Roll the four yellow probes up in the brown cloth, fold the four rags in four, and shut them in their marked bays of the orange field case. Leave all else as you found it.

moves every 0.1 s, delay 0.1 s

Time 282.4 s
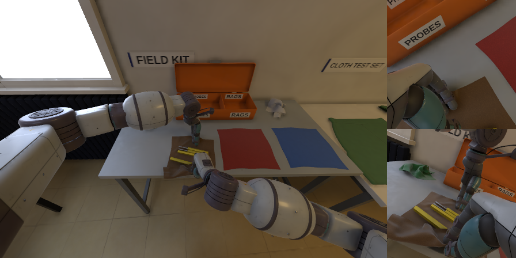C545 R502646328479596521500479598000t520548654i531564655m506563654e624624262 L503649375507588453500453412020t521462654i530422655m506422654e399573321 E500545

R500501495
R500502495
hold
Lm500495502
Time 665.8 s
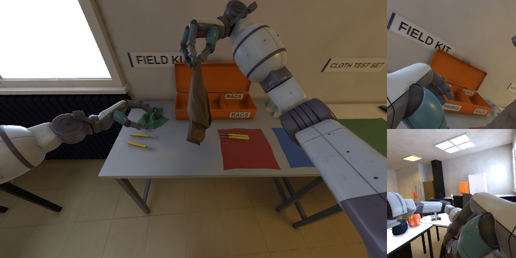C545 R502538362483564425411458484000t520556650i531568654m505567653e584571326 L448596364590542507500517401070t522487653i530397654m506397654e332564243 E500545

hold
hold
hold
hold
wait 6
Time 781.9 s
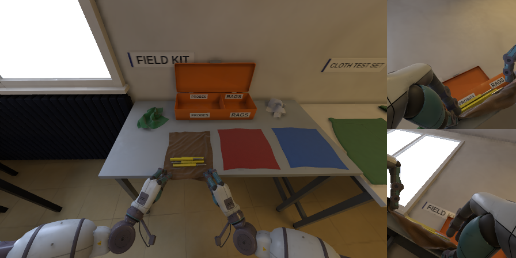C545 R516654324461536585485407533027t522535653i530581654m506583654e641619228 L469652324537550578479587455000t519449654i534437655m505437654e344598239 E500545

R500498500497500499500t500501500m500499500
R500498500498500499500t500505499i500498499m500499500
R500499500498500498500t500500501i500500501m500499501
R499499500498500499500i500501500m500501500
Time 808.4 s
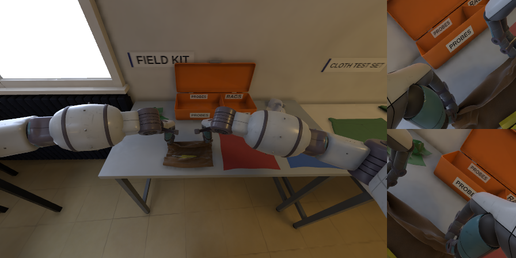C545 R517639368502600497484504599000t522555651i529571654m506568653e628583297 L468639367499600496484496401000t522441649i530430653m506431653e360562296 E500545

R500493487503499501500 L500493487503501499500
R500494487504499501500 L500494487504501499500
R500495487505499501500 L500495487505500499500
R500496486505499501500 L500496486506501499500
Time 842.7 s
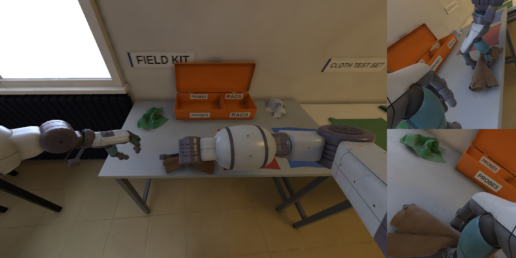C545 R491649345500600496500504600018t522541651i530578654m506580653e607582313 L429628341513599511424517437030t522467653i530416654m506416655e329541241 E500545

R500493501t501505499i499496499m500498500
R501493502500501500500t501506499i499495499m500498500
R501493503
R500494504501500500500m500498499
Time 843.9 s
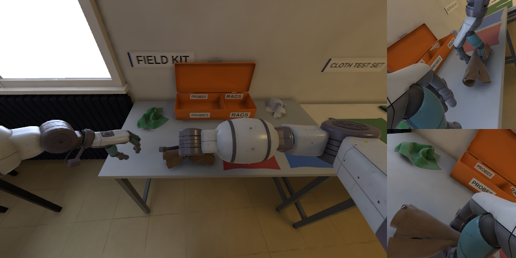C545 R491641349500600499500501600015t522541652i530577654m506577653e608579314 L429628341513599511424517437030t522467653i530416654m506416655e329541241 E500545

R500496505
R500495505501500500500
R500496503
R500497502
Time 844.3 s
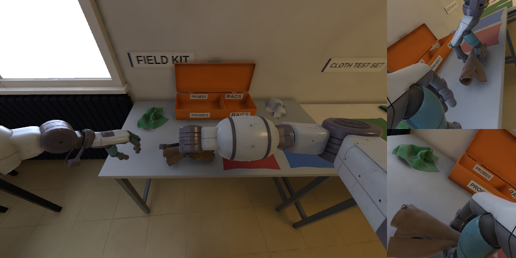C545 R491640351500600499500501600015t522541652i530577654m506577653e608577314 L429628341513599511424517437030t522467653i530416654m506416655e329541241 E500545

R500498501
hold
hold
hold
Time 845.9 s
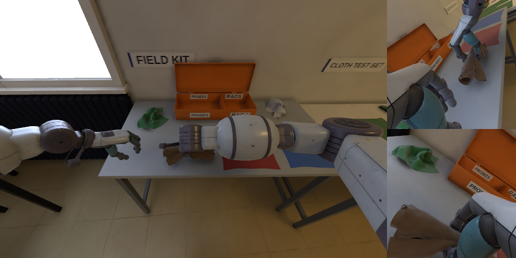C545 R491639351500600500500500600015t522541652i530577654m506577653e608577314 L429628341513599511424517437030t522467653i530416654m506416655e329541241 E500545

hold
hold
hold
hold
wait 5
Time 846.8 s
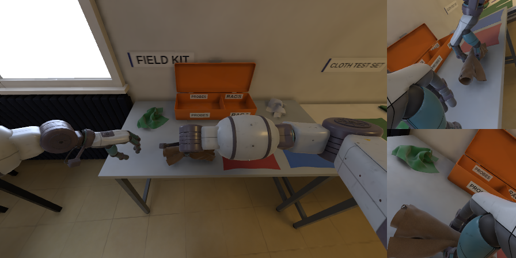C545 R491639351500600500500500600015t522541652i530577654m506577653e608577314 L429628341513599511424517437030t522467653i530416654m506416655e329541241 E500545

hold
hold
hold
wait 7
R500498500502500500500
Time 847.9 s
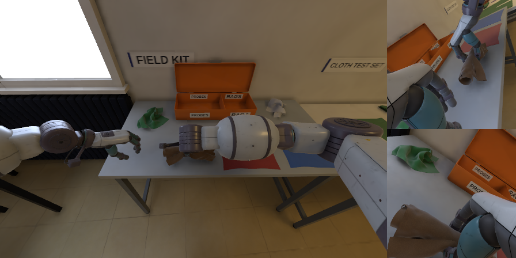C545 R491639351500600500500500600015t522541652i530577654m506577653e608577314 L429628341513599511424517437030t522467653i530416654m506416655e329541241 E500545

R500496500504500500500 L500499500
R500495500507500500500 L499499501501500499500
R500493499509500500500 L499498501502501498500
R500492499511500500500e500499501 L499499502502501498500
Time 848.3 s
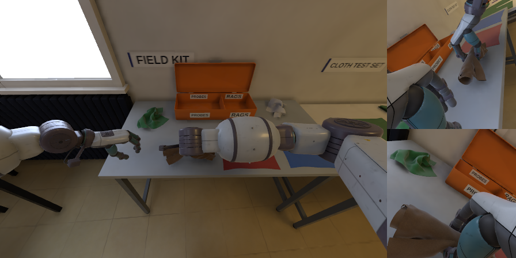C545 R492638352500600506500494600015t522541652i530577654m506577653e608577314 L429628341514598512425518437030t522467653i530416654m506416655e329541240 E500545

R500490499513500500500e499498501 L499498502502501498500
R500490499514500500500e498500501 L499498502502500497500
R499489499514500500500 L499497502502500497500
R500491499514500499500 L499499501501501497500
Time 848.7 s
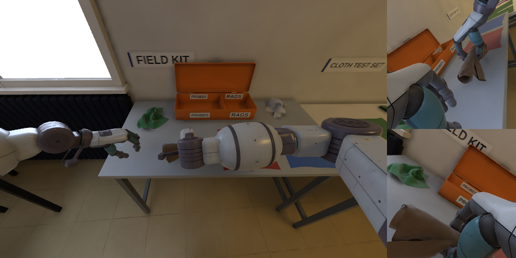C545 R492633352499597524501476597015t522541652i530577654m506577653e608577314 L428626342518597515425523438030t522467653i530416654m506416655e328542239 E500545

R500490500514500499500 L499498502502501498500
R500491500514500500500e497502501 L498498502502501498500
R500491499515500500500e496502501 L499498502502501497500
R500491498515500500500e495502501 L499498502502501497500
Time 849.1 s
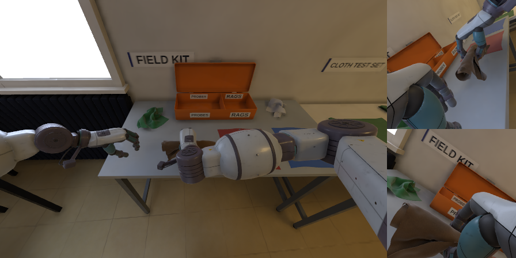C545 R491629353500589546500454589014t522542651i530576654m506576653e607578314 L428625343521596517425527440030t522467653i530416654m506416655e328542237 E500545

R500492497514500499500e495503501 L499498502502501497500
R500492497514500499500e494504502 L499497502502501498500
R500492496514500500500e494504502 L499498502502501498500
R500492496514500500500e493504502 L499498502502500497500
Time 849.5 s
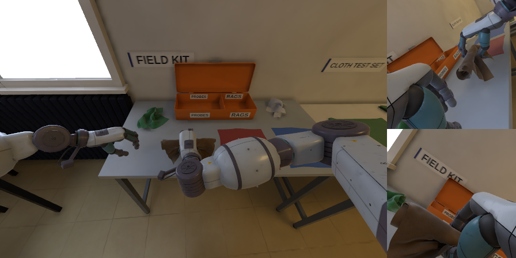C545 R492625352500580561500439580013t522542651i530576654m506576653e605579315 L428625344524595519425531442030t522467653i530416654m506416655e328542237 E500545

R500491496514500500500e493503502 L498498502502500497500
R500492496514500500500 L498498502502501497500
R499492496515500500500e495512497 L499498502
R499493497515500499500e498520492 L499498502501501498500
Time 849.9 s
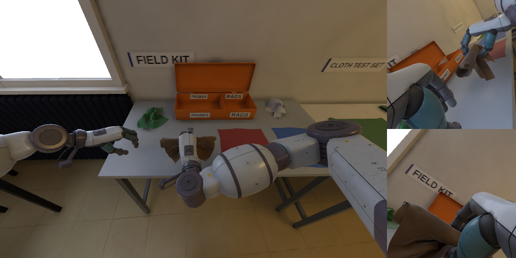C545 R492621351500566575500425566013t522542651i530575654m506576653e603581315 L427624345528593521426535443030t522467653i530416654m506416655e328543236 E500545

R500493497514500500500e500525488 L499498502502501497500
R501494497514500500500e502525487 L499498502502501497500
R500494496515500500500e502524486 L499498502502501497500
R500495495515500500500m500499500e502524485 L499497502502501497500
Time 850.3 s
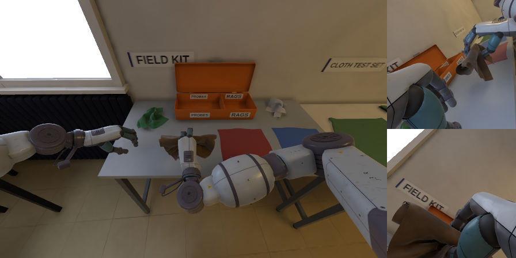C545 R492617350500548588500412548013t522542651i530575654m506576653e603592310 L427623346532592523426540445030t522467653i530416654m506416655e328544235 E500545

R500496495515500500500e502524484 L499498502502500498500
R500498494515500500500e502524484 L499498502502500498500
R500499495515500500500t501507499m500499500e502523483 L499498502502501497500
R500500495514499500500e502523482 L499498502502501497500
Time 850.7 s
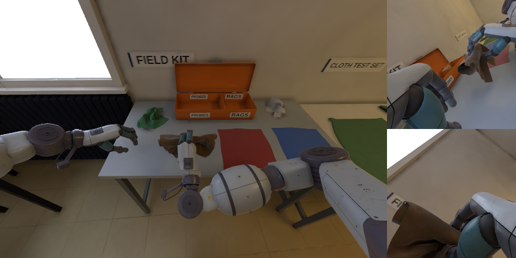C545 R492615349500531595500405531013t522542651i530575654m506576653e603600305 L427622347535590525427543447030t522467653i530416654m506416655e328544234 E500545

R500500495514499500500i500495499e502523482 L499498502502501497500
R500500494515500500500t501508498m500498500e501522482 L499498502502501498500
R500500494515500500500i500495499e500521482 L499498502502501498500
R500500495513500500500e501519482 L499498502502500498500
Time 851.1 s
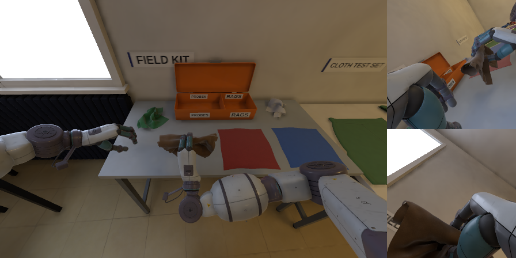C545 R491614347500512599500401512012t522542652i530575654m506575654e604609298 L426621348538588527428547449030t522467653i530416654m506416655e328545234 E500545

R500501497511500500500i500494499e502518483 L499499501501500498500
R500500498508499500500t501509498m500498500e501514486 L499499501501500498500
R500501498506499500500m500498499e501510489
R500500499i500494498
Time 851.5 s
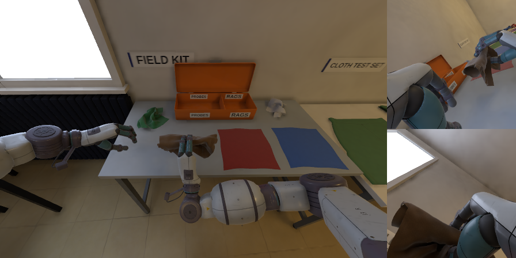C545 R492614345500498600500400498011t522542652i530574654m506574654e604616291 L426621348541587529429550450030t522467653i530416654m506416655e328545234 E500545

Rt501510497m500498499 L500499500
hold
hold
hold
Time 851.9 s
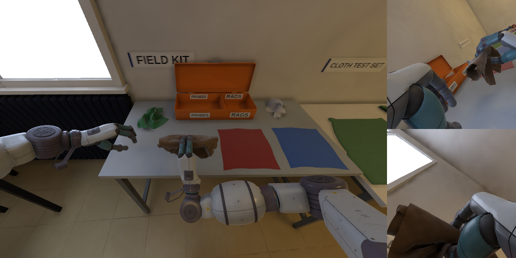C545 R492614345500496600500400496008t522544652i530572653m506573653e605617290 L426621348541587529429550450030t522467653i530416654m506416655e328545234 E500545

hold
hold
Rt501508498
hold
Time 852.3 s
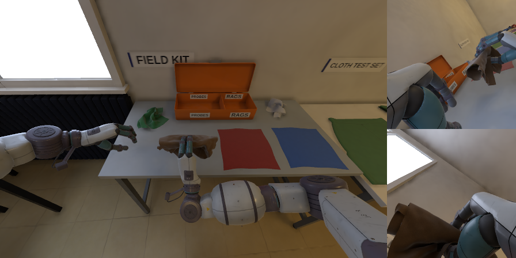C545 R492614345500496600500400496008t522544652i530572653m506573653e605617290 L426621348541587529429550450030t522467653i530416654m506416655e328545234 E500545

hold
hold
hold
hold
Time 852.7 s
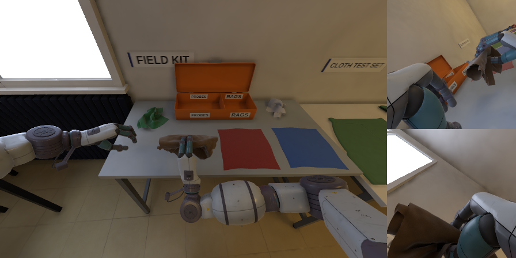C545 R492614345500496600500400496008t522544652i530572653m506573653e605617290 L426621348541587529429550450030t522467653i530416654m506416655e328545234 E500545

hold
hold
R500501499499500500500
R500502497497500500500 L501501499
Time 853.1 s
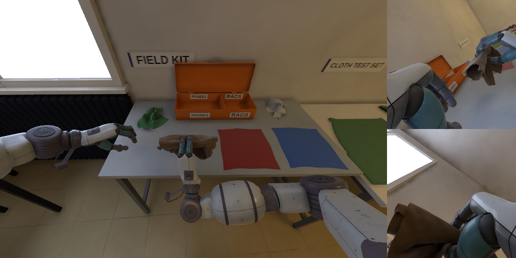C545 R492614345500496600500400496007t522544652i530572653m506573653e605617290 L426621348541587529429550450030t522467653i530416654m506416655e328545234 E500545

R500505495494501500500 L501502498499501501500
R500506493493500500500 L500502497
R500509491491500500500 L500503497499500501500
R500510490489500499500 L500504496499500502500
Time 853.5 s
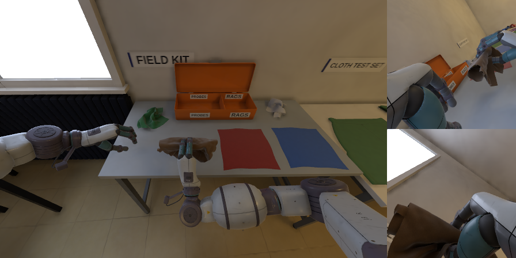C545 R492617343500504600500400504007t522545652i530572653m506573653e605619288 L426621348540587528428549450030t522467653i530416654m506416655e328545234 E500545

R500511489488500499500 L501504496499500502500
R500510489488500500500e502504494 L500503496499500502500
R500511490488500500500 L500504496
R500511492487500500500 L500504496499500502500
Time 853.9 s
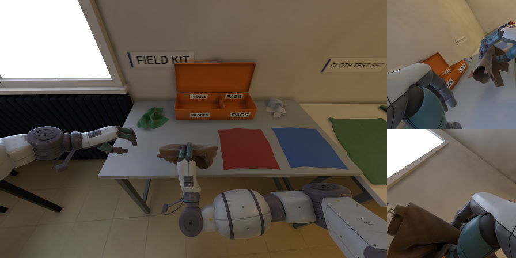C545 R491622339500521598500402521007t522545652i530572653m506573653e606621285 L426623346538589527427546450030t522467653i530416654m506416655e327545233 E500545

R500512493487500500500 L500504496498500502500
R500512494487500500500 L501503496
R500513496486501500500e501503497 L501504496499500502500
R500512498486501500500e501501499 L500504496499500502500
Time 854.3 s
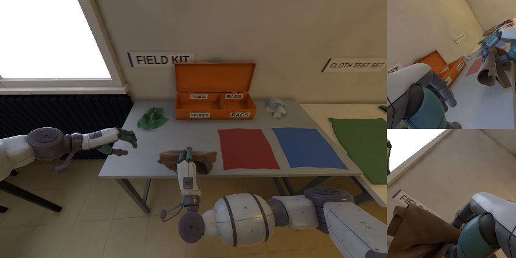C545 R491628336500539592500408539007t522545652i530572653m506573653e607623282 L426625344536590525426544449030t522467653i530416654m506416655e327545233 E500545

R500512499486500500500e501501499 L500504496499500502500
R500513500487500500500e502501498 L500504496498500501500
R501512502487500500500 L500504496498500502500
R500511505486500500500 L500503496
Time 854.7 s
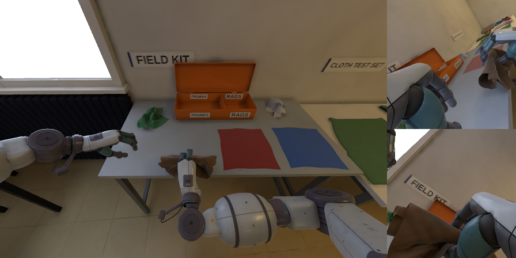C545 R491634335501556583500417556007t522545652i530572653m506573653e607623281 L426626343534591523425541448030t522467653i530416654m506416655e327545233 E500545

R500511507486500500500 L500504496499500502500
R500510509486500500500i500495499 L500504496499500502500
R500509512487500500500e501495506 L501504496499500502500
R500509514487500500500e500493508 L501504496
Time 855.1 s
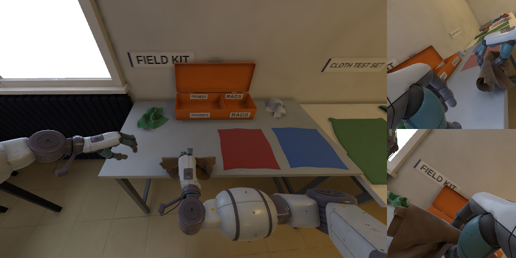C545 R492639338501571570500430571007t522545652i530572654m506573653e608623281 L426628341531592522424538447030t522467653i530416654m506416655e327545233 E500545

R500508515488500500500t501508498m500498500e500493508 L501504496499500501500
R500506515488500501500e500494507 L500504496498500502500
R500506514490500500500e500495507 L500504496
R501504512491500500500t501509498i499494498m500497499e500495506 L500502498499500501500
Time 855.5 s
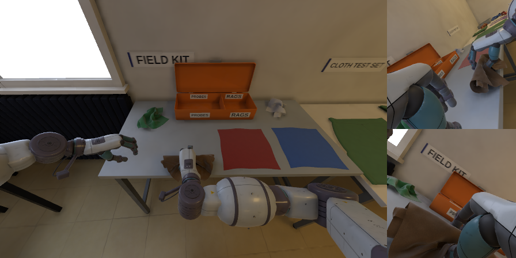C545 R491644344500583556500444583007t522545652i530572654m506573654e608620285 L426630339529594520423535447030t522467653i530416654m506416655e327545232 E500545

R501503509494500500500 L500502498
R500501506496500500500 L500501499500500501500
R500501503498500500500m500497499
R500499501t501509497
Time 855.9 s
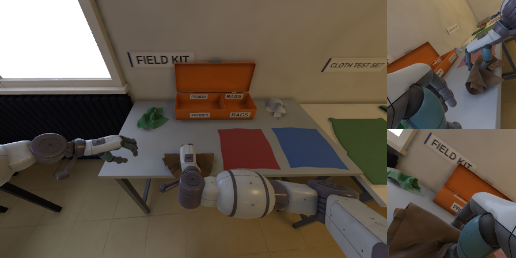C545 R492645347501586550500450586006t522545653i530572654m505572654e607619286 L426630339528594520423535446030t522467653i530416654m506416655e327545232 E500545

Ri500493498 L500500499
hold
hold
Rt501510497
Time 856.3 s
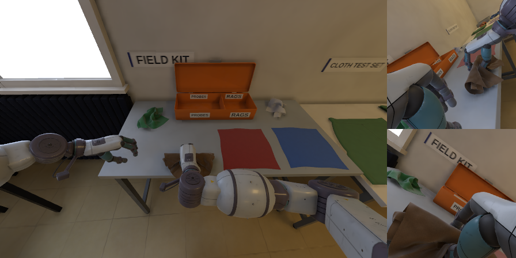C545 R492645347501586550500450586006t522545653i530572654m505572654e607619286 L426630338528594520423535446030t522467653i530416654m506416655e327545232 E500545

R500500500
R500501500
hold
R500502500
R500502500
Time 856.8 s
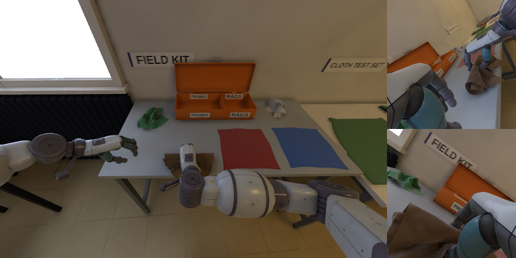C545 R492645347501586550500450586006t522545653i530572654m505572654e607619286 L426630338528594520423534446030t522467653i530416654m506416655e327545232 E500545

R500502500
R500502500
hold
R500502500
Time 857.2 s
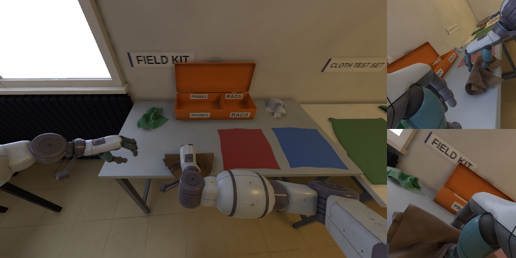C545 R492646347501586550500450586006t522545653i530572654m505572654e607620285 L426630338528594520423535446030t522467653i530416654m506416655e327545232 E500545

R500503500
hold
R500498500
hold
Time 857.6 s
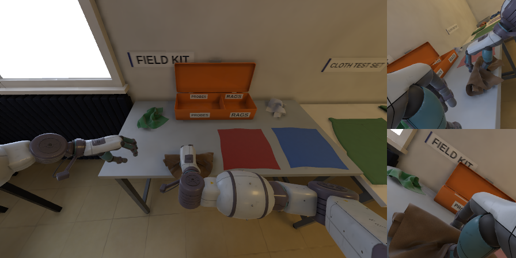C545 R492647347501586550500450586006t522545653i530572654m505572654e607620285 L426630338528594520423534446030t522467653i530416654m506416655e327545232 E500545

hold
R500500500
hold
hold
